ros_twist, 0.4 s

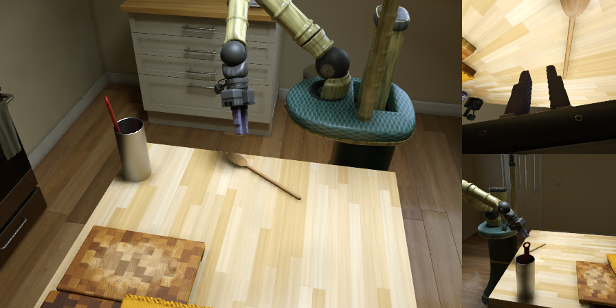R 312 355 153, -21 51 -83, -41 -82 -40, 21. Camera 139 1347 874, 16 -76 -63, -98 -20 -1

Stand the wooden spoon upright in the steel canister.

twist: {linear: {x: -0.048, y: -0.014, z: -0.048}, angular: {x: -0.23, y: 0.48, z: -0.09}}
gripper: {position: 0.037}
